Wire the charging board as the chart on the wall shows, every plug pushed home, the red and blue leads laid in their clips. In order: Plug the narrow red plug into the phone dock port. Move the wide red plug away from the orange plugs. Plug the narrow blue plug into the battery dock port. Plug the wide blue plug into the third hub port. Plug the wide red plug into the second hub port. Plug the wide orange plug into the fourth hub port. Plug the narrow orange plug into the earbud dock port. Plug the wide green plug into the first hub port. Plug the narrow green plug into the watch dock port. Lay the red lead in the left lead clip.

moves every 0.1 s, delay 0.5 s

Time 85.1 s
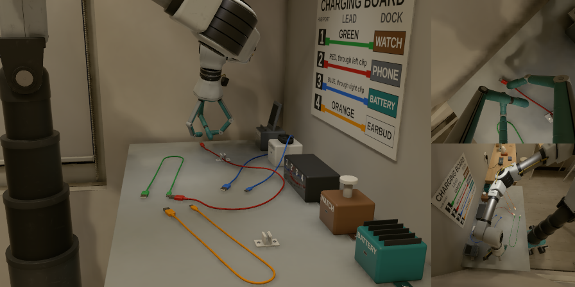C515 R488583564488596525542528414041t500552655i513507668m487508667e501498458

hold
hold
R499500500
hold
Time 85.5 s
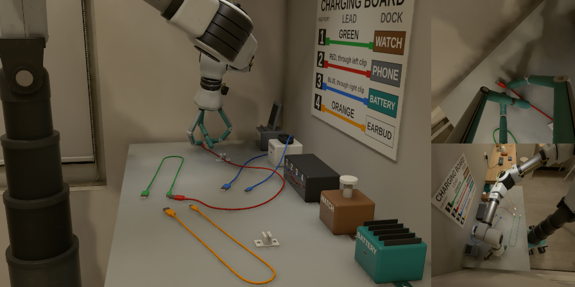C515 R488589564487596525543528414042t500553654i513507668m487508667e499500459

hold
hold
hold
Ri491495504m508495504
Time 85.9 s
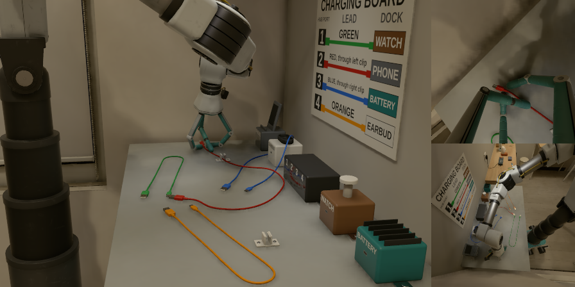C515 R488592564487596525543528414043t500554654i513507668m487508667e498501459

Ri487492496m512492497
Ri484491488m516490488
Ri484491488m516491488
Ri484493488m517493488
